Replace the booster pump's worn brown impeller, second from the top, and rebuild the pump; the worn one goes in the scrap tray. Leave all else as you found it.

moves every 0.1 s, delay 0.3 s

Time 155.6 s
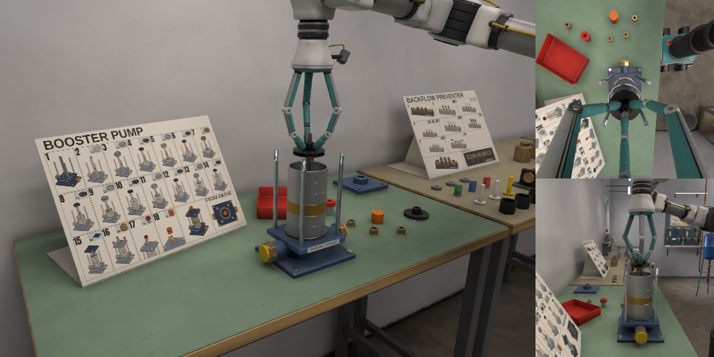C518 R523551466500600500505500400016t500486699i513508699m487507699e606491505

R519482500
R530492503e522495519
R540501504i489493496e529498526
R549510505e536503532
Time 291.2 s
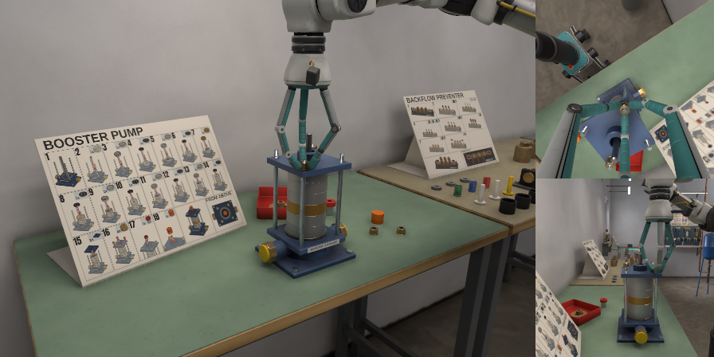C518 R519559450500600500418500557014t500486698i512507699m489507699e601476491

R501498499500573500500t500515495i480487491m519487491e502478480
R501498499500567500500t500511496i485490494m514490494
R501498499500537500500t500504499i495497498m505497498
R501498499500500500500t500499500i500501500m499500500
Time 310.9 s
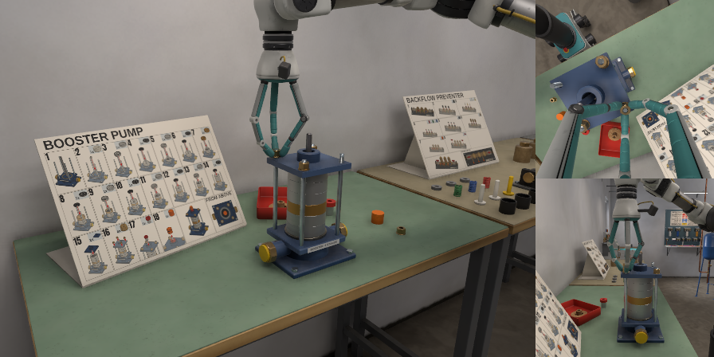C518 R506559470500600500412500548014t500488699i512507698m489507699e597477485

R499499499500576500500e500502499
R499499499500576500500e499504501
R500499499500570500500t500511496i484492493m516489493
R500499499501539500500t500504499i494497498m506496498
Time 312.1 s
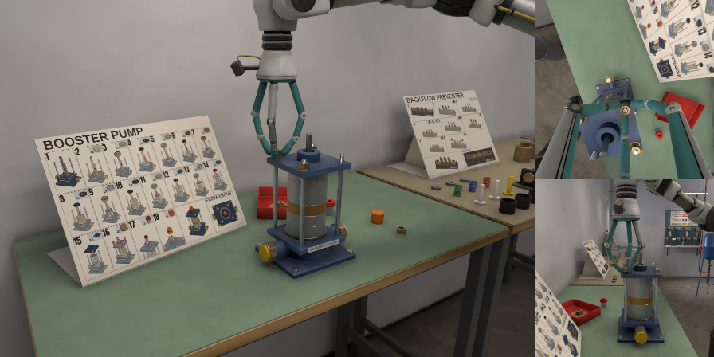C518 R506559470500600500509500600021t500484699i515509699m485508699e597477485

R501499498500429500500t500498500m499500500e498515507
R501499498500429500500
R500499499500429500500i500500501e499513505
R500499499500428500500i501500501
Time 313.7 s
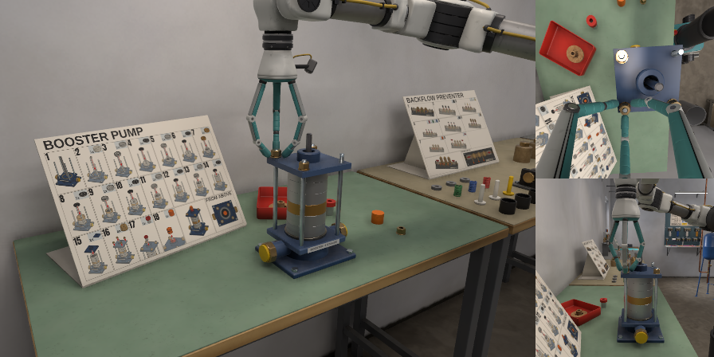C518 R506559470500600500509500400026t500481699i517509700m483510699e595494493

R500499498500431500500t500502500i497499500m502498500e498508499
R501500499501443500500t500504500i495498500m504497500
R501499499501458500500t500504500
R501498499500476500500t500504500i496498500m504498500
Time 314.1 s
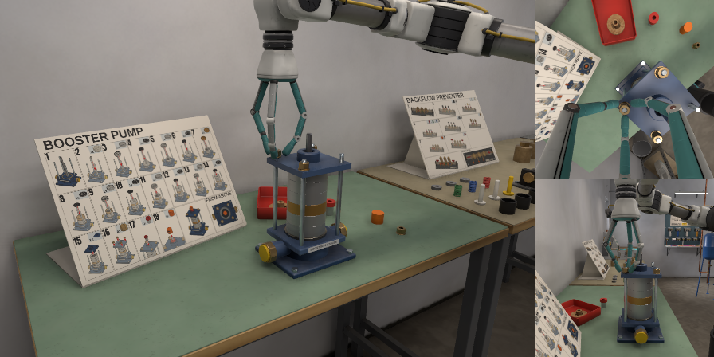C518 R506559470500600499580500440026t500481699i517509700m483510699e595497494

Rt500502500i497498499m503498499
Rt500507497i491494496m510495496
Rt500510496i487492494m514492494
Rt500511496i485491494m516492494
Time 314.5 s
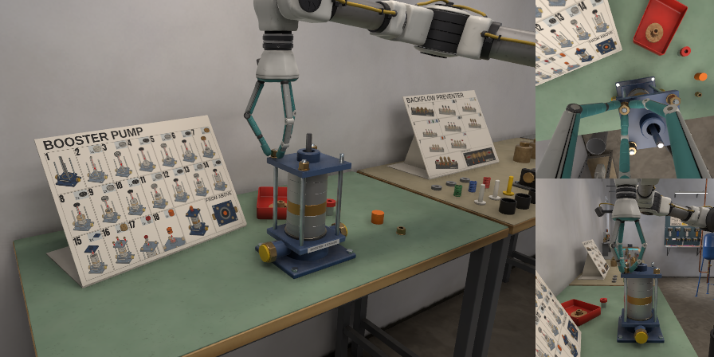C518 R506559470500600500600500491018t500484699i513508700m486507700e595498494

Rm515492494
R500499498500508500500
R500499498500523500500e501497499
R500499498501541500500
R500499499501557500500
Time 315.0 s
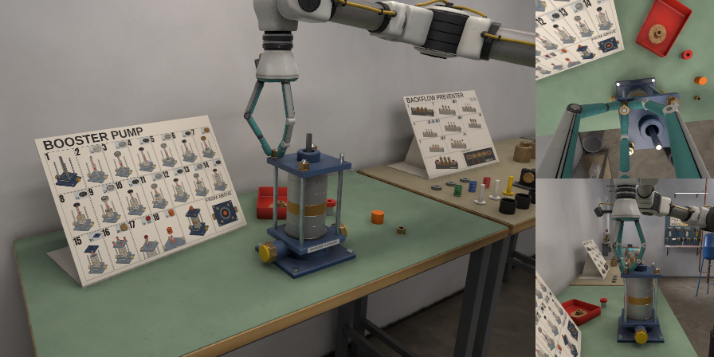C518 R506559470500600499600500494014t500486698i511506699m488507699e595498494

R500499499500566500500e501493499
R500499499500571500500i485493494m513490495
R501499499500573500500t500511496i483492493m514489494
R500499499500573500500t500510497i485493494m513490494
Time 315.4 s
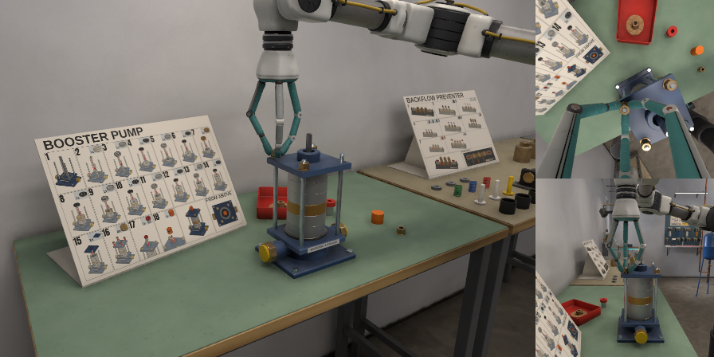C518 R506559470500600500586500448014t500486698i512506699m489507699e595497494

R500499499500573500500e500491497
R500499499500573500500
R500499499501573500500t500512496i483491493m515489493
R500499499500573500500t500514495i480490492m518487492e500490496
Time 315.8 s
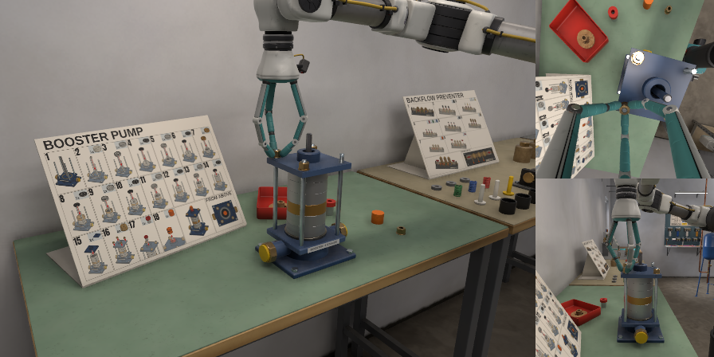C518 R506559470500600500519500402014t500486698i511506699m489507699e595495494

R501499499500573500500t500512496i482491493m515489493
R501499499500573500500t500513495i480490492m517487492
R501499499500573500500t500515494i478489490m520486491e501490496
R500499499500573500500
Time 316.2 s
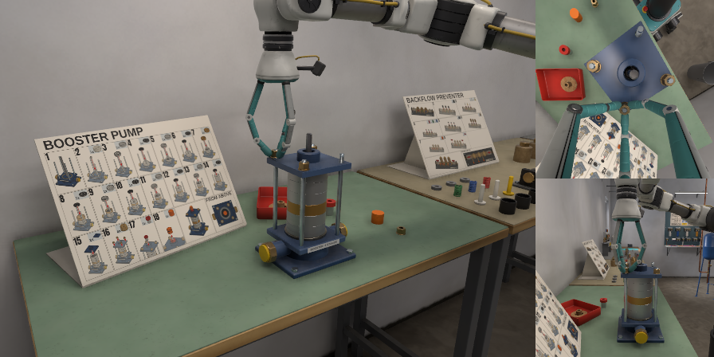C518 R506559470500600500439500421014t500486698i511506699m489507699e596492493

R500499499500573500500t500515495e501487493
R501499499500573500500t500513496i481490492m518488492
R501499500500573500500t500511496i483491493m515489493
R501499499500573500500t500510497i484492494m514489494e499488492
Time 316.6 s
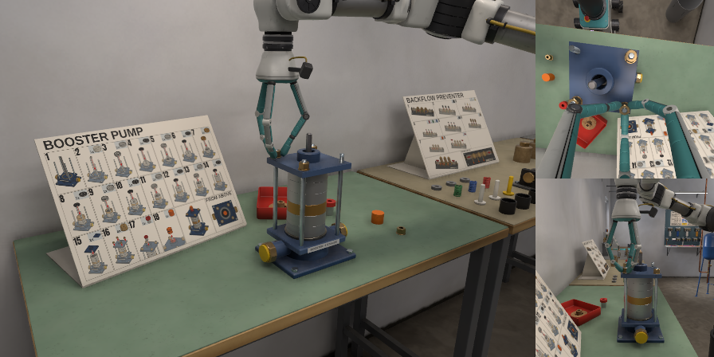C518 R506559470500600500400500494014t500487698i511507699m488507699e596488492

R501499499500573500500i485493494m513490494
R501499499500573500500t500512496i483492493m515489493e501485490
R501499499500573500500t500510497i485493495m513490495
R501499499500573500500t500511497i484492494m515490494e500485488
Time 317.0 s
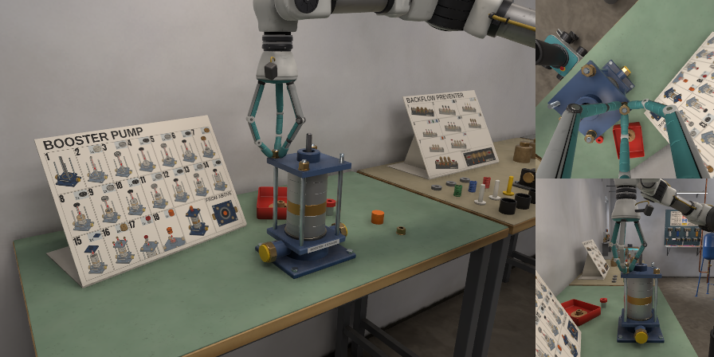C518 R506559470500600500430500571014t500486698i511506699m488506699e596484489

R501499499500573500500t500510497i485493494m513490494
R501499499500573500500e500485486
R501499499500554500500t500505498i492496497m507495497
R501499499500519500500t500500499i500500501m500500501
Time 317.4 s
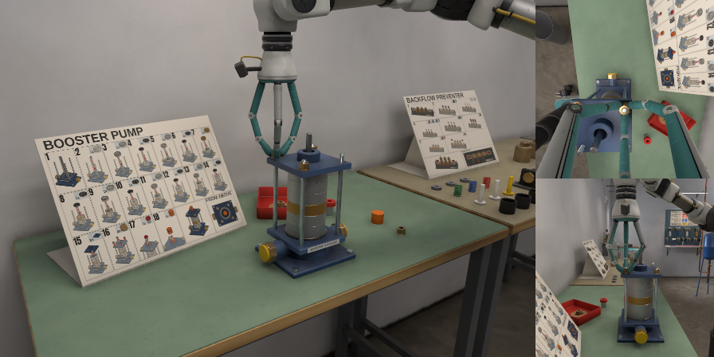C518 R506559470500600500507500600014t500486698i511507699m488506699e597478486

R501499498500481500500t500499500i501501500m499501500
R501499499500453500500t500499500i501501500m499501500e498513509
R501499499500438500500t500498500i501501499m498501499
R500499499500431500500t500497500i502500500m498501500e499516510
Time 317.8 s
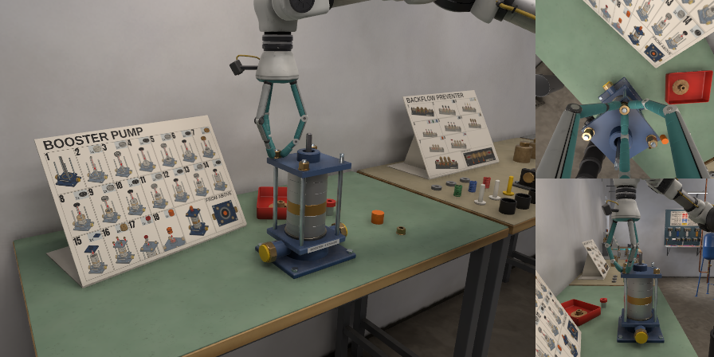C518 R506559470500600500555500583016t500485698i512507700m487507699e597474483

R500499499500429500500
R501499499500428500500t500499500i501499500
R501499499500428500500i502501500m499501500e498517509
R501499499500429500500t500500501m498501500
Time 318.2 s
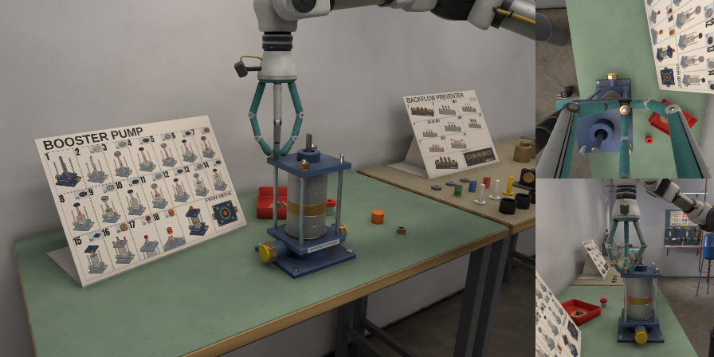C518 R506559470500600500489500599022t500482698i514509699m485508699e597478486

R501499499500429500500t500499501e498514506
R500499499500429500500
R500499499500429500500e498513504
R500499499500429500500t500499500
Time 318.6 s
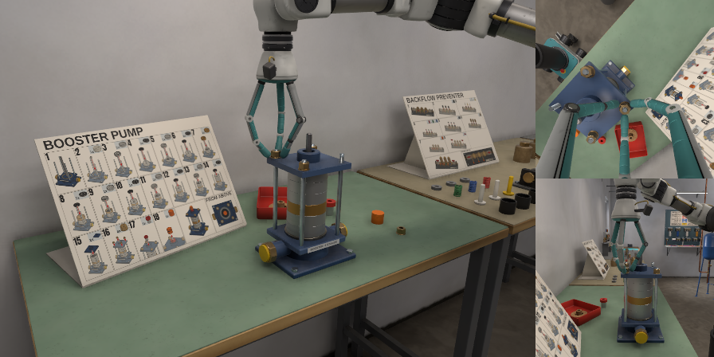C518 R506559470500600500419500558025t500481699i516509699m484509699e596483489

R501499499500429500500e498510503
R501499499500428500500
R501499499500428500500i501500500m500501500
R501500498500428500500e499512503
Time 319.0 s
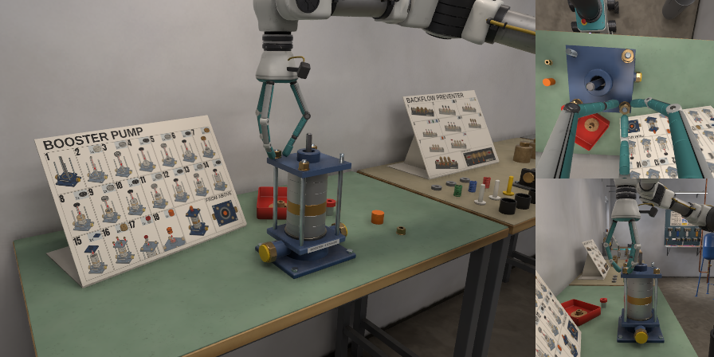C518 R506559470500600500402500479026t500480699i517510699m483509699e596488491

R500500499500429500500
R500499498500429500500
R500499498500429500500e497510501
R500499499500428500500
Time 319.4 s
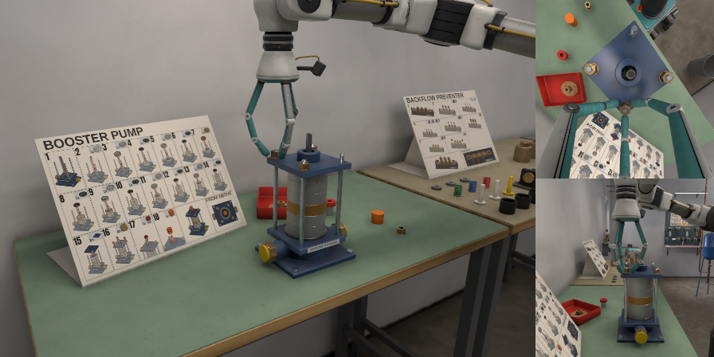C518 R506559470500600500450500414027t500480699i517510699m483510699e596492493

R501499499500428501500e499507502
R501499499500429501500
R501499499500429501500e498507501
R500499499500429500500
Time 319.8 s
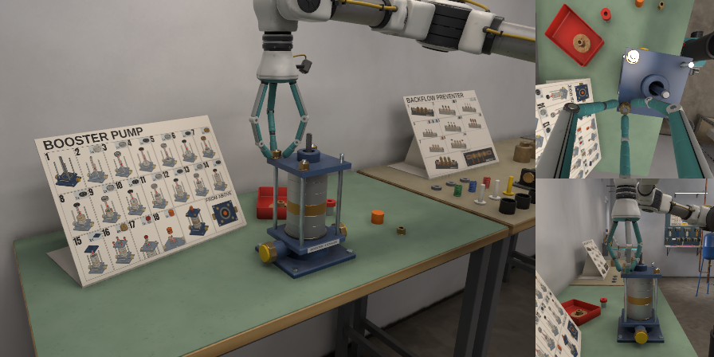C518 R506559470500600500530500405027t500480699i517510699m483510699e595495493

R500499498501436500500t500505500i495498500m503498500
R501500498501450500500e498505499
R500499499500467500500m503498500
Rt500503500i497498500m503498500
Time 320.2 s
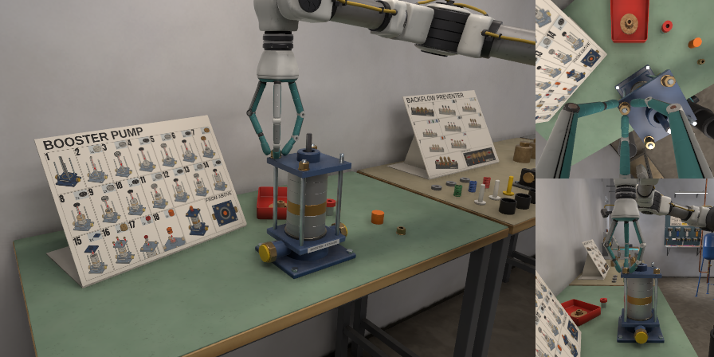C518 R506559470500600499590500457027t500480699i517510699m483510699e595497494

Rt500503499i496498499m503498499
Rt500509497i488493495m511493496
Rt500515494i480488491m519489492
Rt500517494i478487490m520488491
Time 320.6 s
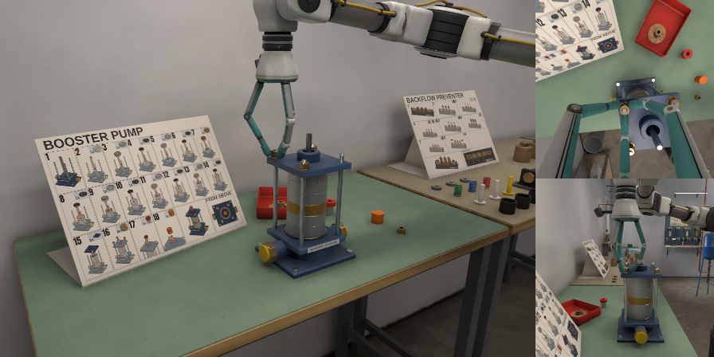C518 R506559470500600499600500494018t500485700i513508700m487508699e594498494

R501499499500502501500
R501499499500515500500
R501499499500532500500t500515494e500496499
R501499498501550500500
R501498498501562500500
R501499498500569500500
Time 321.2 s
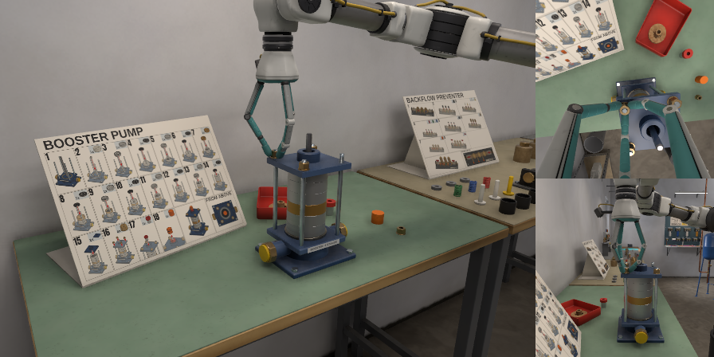C518 R506559470500600499599500490014t500487698i511507699m488507698e595499494

R500499499500572500500e500492498
R500499499500573500500
R500498499500573500500
R500498499500573500500e500493497
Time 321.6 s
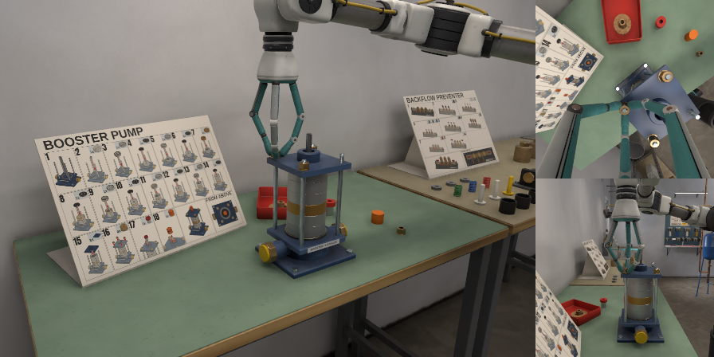C518 R506559470500600500573500432014t500487698i511506699m489507698e595497494

R500499499500573500500
R500499499500573500500e499491496
R500499499500573500500
R500498499500573500500e500488495
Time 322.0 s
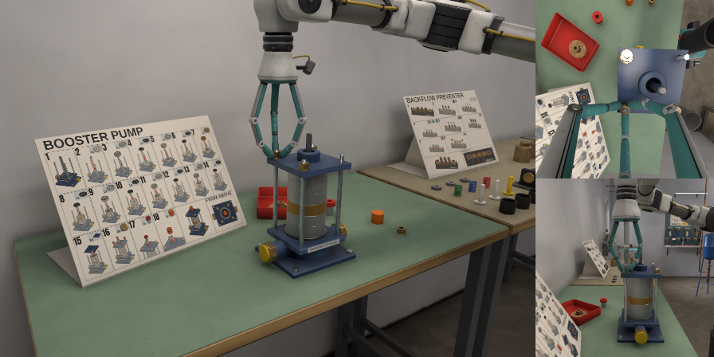C518 R506559470500600500497500400014t500487698i511506699m489507698e595494494

R500499499500573500500
R500499499500573500500
R501499499500573500500e500489495
R501499499500573500500
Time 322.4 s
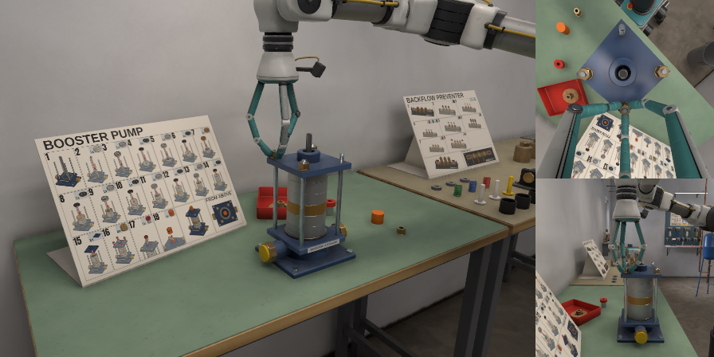C518 R506559470500600500423500436014t500487698i511506699m489507698e596491493

R501498499500573500500t500515495i478489490m518488492e500486493
R500499499500573500500
R500498499500573500500e499487491
R501499499500573500500
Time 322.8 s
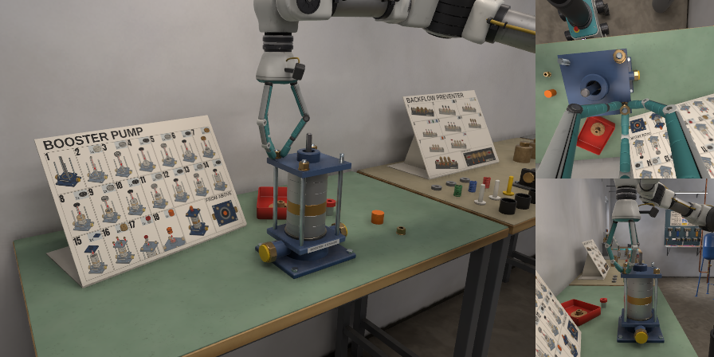C518 R506559470500600500401500515014t500487698i512506699m489507698e596487491

R501499499500573500500e499486490
R501499499500573500500
R501498499500573500500e499485488
R501499499500573500500
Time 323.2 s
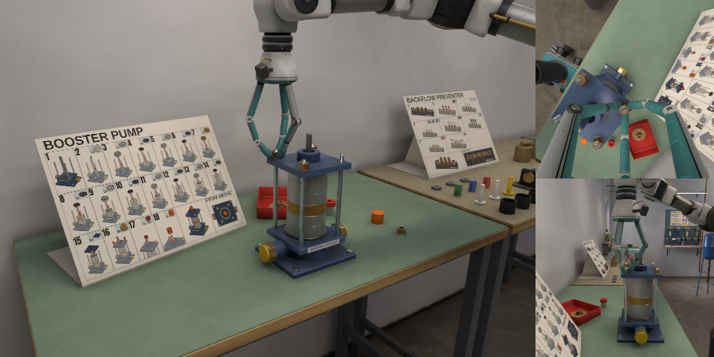C518 R506559470500600500446500584014t500487698i511506699m489507698e596482489

R501499499500567500500t500511496i483492493m514491494e498487487
R501498499500537500500t500504499i494497498m505497498
R501498499500500500500t500499500i501500500m499500500
R501498499500464500500t500499500i501501500m499500500
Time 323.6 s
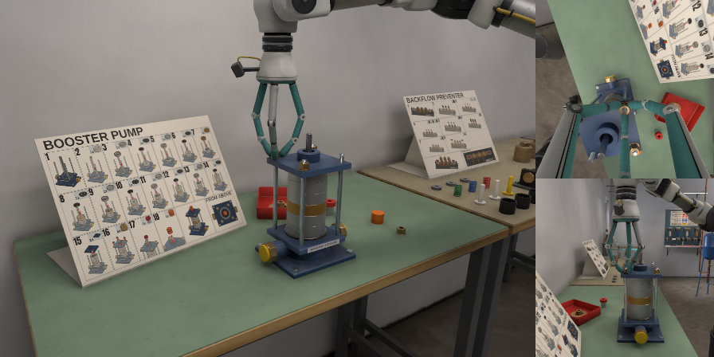C518 R506559470500600500528500596014t500487698i511506699m489507698e597477485

R501499499500442500500t500498500i501501500m498501500e499515510
R501499499500430500500t500498500i502500500
R500499499500426500500t500498500m499502500e498516508
R501500499500425500500
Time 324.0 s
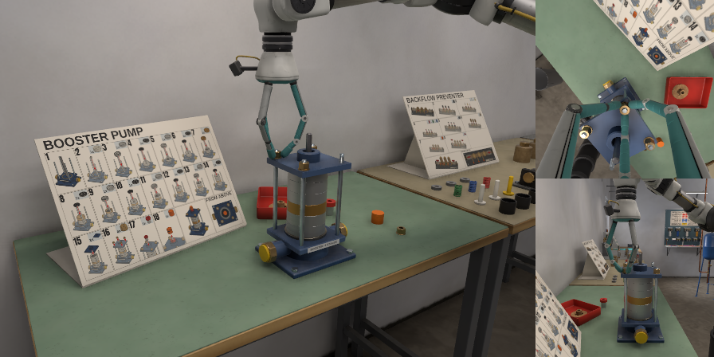C518 R506559470500600500544500590017t500485699i513508699m487507699e597476484

R501499499500425500500i501500500
R501499499500425500500t500499500i502502500m498500500e498517508
R501499499500425500500
R500499499500425500500t500498501m498500501e498513504
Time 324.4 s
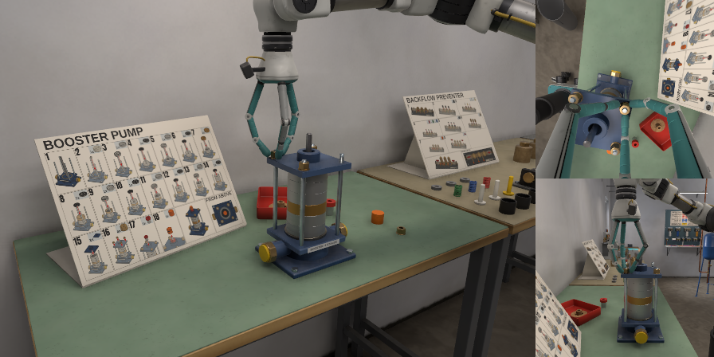C518 R506559470500600500464500593022t500483699i515508699m486509699e596481488

R501500499500424500500
R500499499500424500500e498512503
R501499499500425500500
R500499499500425500500
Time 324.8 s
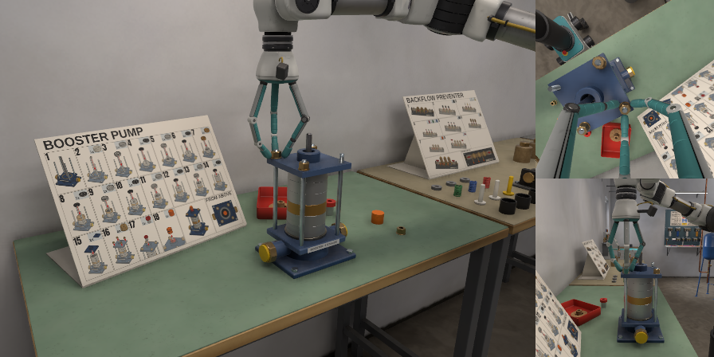C518 R506559470500600500405500532025t500481699i517510699m484509699e596486491

R500499499500425500500e498512502
R500500499500425500500
R501499498500425500500e500510502
R501499498500425500500
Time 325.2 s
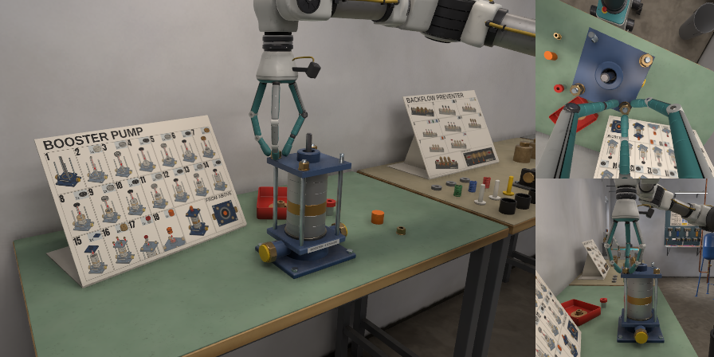C518 R506559470500600500415500448026t500480700i517510699m483510700e596490492

R501499499500427500500t500503500i498499500m503499500e499507502
R500500498500440500500t500505500i496498500m505497500
R500499499500456500500t500505500
R500498499500475501500t500504500i496498500m504498500
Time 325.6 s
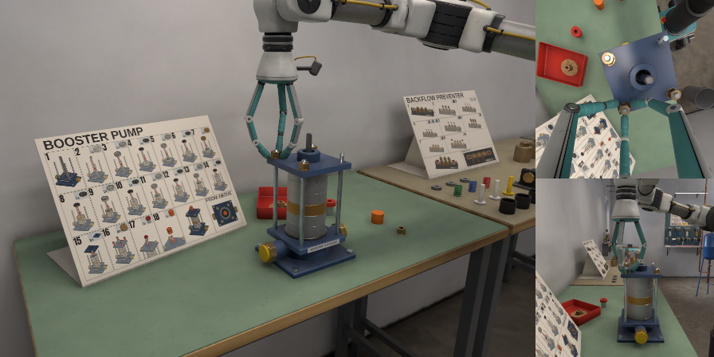C518 R506559470500600500485500401026t500480700i517510699m483510700e595494493

Rt500503499i497498499m505498498
Rt500507497i491494496m510494496
Rt500512495i486491494m516491493
hold
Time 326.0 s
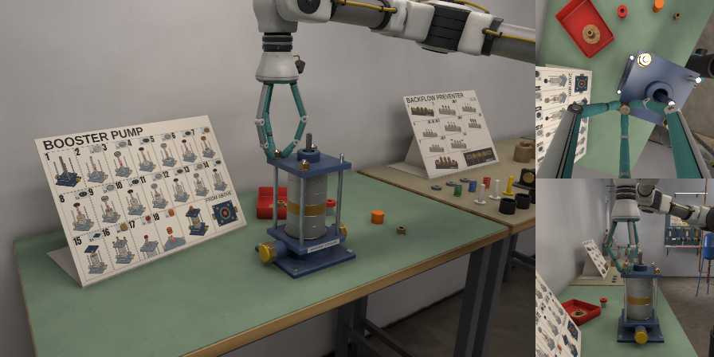C518 R506559470500600500542500409018t500485700i513508699m487507700e595496494

hold
Ri486491494
Rm516491493
Rt500511496i485491494
hold
R501497499t500512496m517490493
Ri484490493
hold
Rt500513496i483490493m518490493
Rt500513495m519489492
R501498499501508500500i482489492
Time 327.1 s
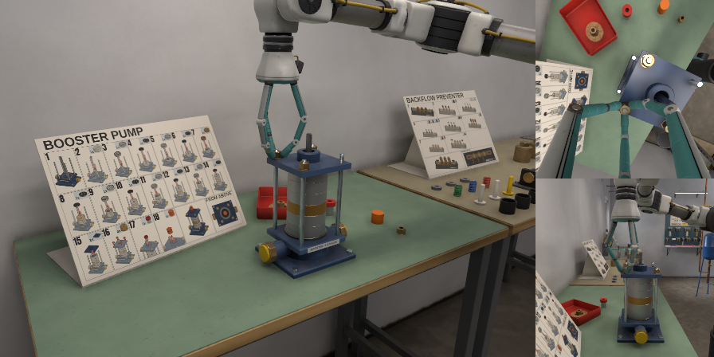C518 R506559470500600499545500411014t500487698i512507699m488506699e595496494

R501498499501523500500t500514495m520489491
R501498499500541500500i481489492m520488491e499495497
R501498499500555500500
R501498499500564500500i480489491
R501498498500567500500e499492496
R501498499500569500500
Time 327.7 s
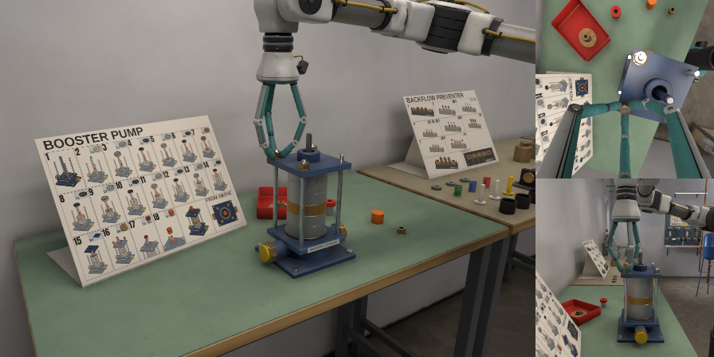C518 R506559470500600500525500403014t500487698i512507699m489507699e595495494

R501498499500569500500e500491496
R501498499500569500500
R501498498500569500500e500490495
R501498499500569500500
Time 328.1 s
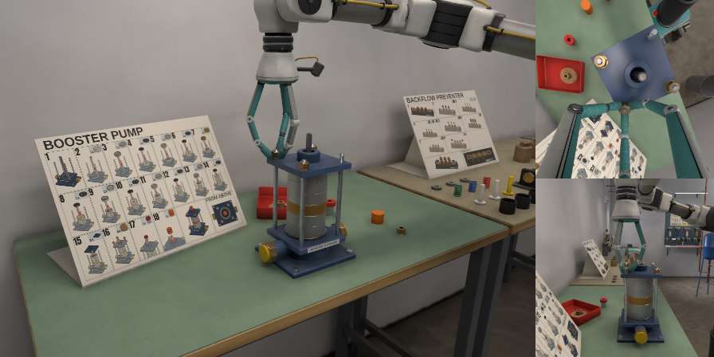C518 R506560470500600500452500412014t500487698i512507698m489507699e596492493

R501498499500569500500e500488494
R501498499500569500500
R501498499500569500500e499488493
R500498499500569500500
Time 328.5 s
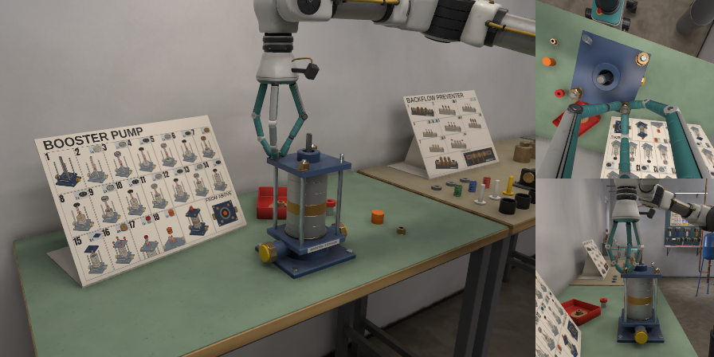C518 R506560470500600500403500474014t500487698i512507698m489507699e596489492

R500498499500570500500e500488492
R501498499500563500500
R501498499500551500500
R501497499500539500500
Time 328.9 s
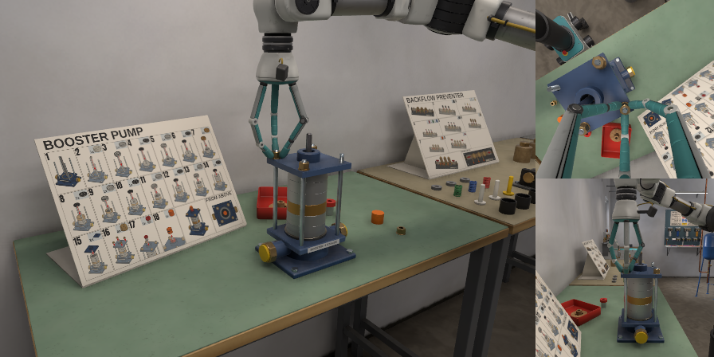C518 R506560470500600500414500551014t500487698i512507698m489507699e596485490

R501498499500532500500e500494495
R501498499500530500500
R501497499500530500500
R501498499500530500500
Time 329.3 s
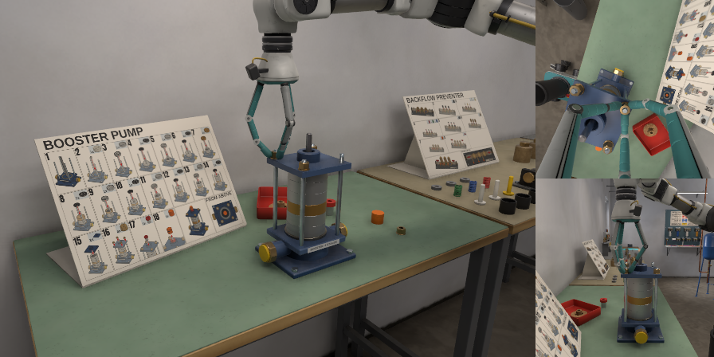C518 R506560470501600500462500593014t500487698i512507698m489507699e596482488

R501498499500530500500i480490491m519487491
R501497499501529500500e499493493
R501497499501529500500
R501497499501529500500t500511496i483492493m516489493
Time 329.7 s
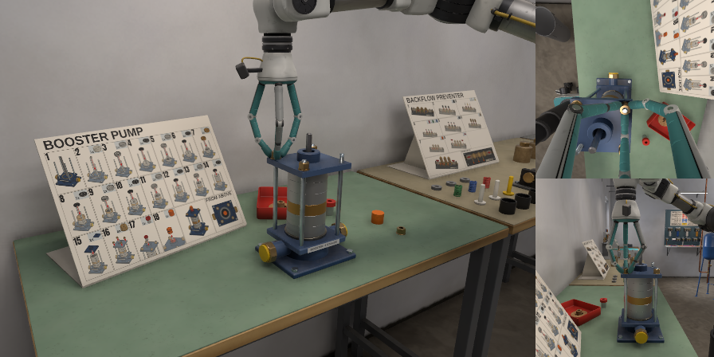C518 R506560470501600499497501600014t500487698i512507698m489507699e597480487

R501498499500530500500
R501498500500530501500
R501497499500530501500t500510497i485494494m513490494
R501497499500525500500t500512496i483493493m515488493e500495494
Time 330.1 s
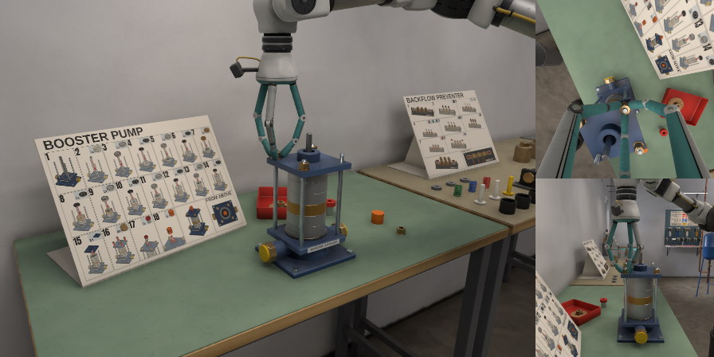C518 R506560470501600500531500595014t500487698i512507698m489507699e597477485

Rt500513495i480492492m517487491
R500498499500507500500t500515495i478492491m519485491
Ri477492491
hold
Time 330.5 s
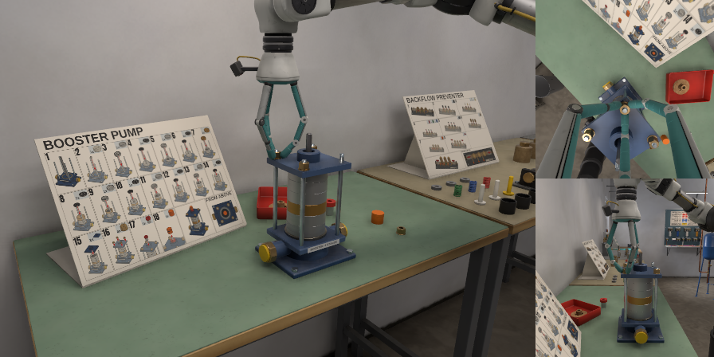C518 R506560470500600500561500580014t500487699i513506698m489507699e597475484

hold
Rt500508498i488496496m510492496
Rt500499500i500499500m501500500
Ri501500500m499500500
